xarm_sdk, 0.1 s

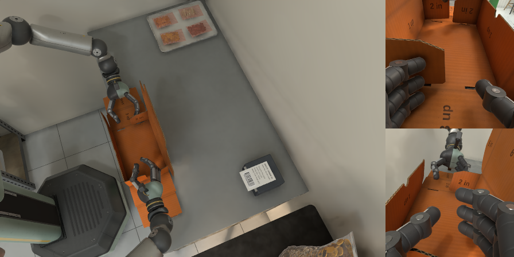R 482 -91 855, 2 99 -14, 96 2 27, 19, tips 0 -20 145, 23 15 146, 0 16 147, -23 16 146. L 489 146 801, -2 -94 -34, -100 2 0, 60, tips 0 40 145, 23 -36 147, 0 -38 147, -23 -38 146. Base. Camera 546 -430 1929, 14 35 -93, 92 -39 0
right.set_servo_cartesian([481.7, -91.1, 855.3, 117.0, -72.2, 152.9])
right.set_gripper_position(126)
right.move_thumb(0.0, -20.3, 145.3)
right.move_index(23.0, 15.5, 146.0)
right.move_middle(0.0, 16.0, 146.9)
right.move_ring(-23.0, 16.4, 146.4)
left.set_servo_cartesian([488.7, 145.8, 800.8, 179.2, -69.8, -90.5])
left.set_gripper_position(404)
left.move_thumb(0.0, 39.9, 144.8)
left.move_index(23.0, -36.2, 146.5)
left.move_middle(0.0, -37.7, 146.6)
left.move_ring(-23.0, -37.8, 146.3)
base.move(0.0, 0.0, 0.0)

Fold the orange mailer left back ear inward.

right.set_servo_cartesian([480.4, -91.4, 850.7, 113.8, -71.7, 155.6])
right.set_gripper_position(119)
right.move_thumb(0.0, -20.0, 145.9)
right.move_index(23.0, 14.8, 146.0)
right.move_middle(0.0, 15.8, 146.4)
right.move_ring(-23.0, 15.7, 146.3)
left.set_servo_cartesian([490.4, 137.1, 799.8, 179.2, -69.8, -90.5])
left.set_gripper_position(402)
left.move_thumb(0.0, 39.2, 145.1)
left.move_index(23.0, -36.9, 146.5)
left.move_middle(0.0, -37.5, 146.8)
left.move_ring(-23.0, -37.5, 146.6)
base.move(0.0, -0.1, 0.0)
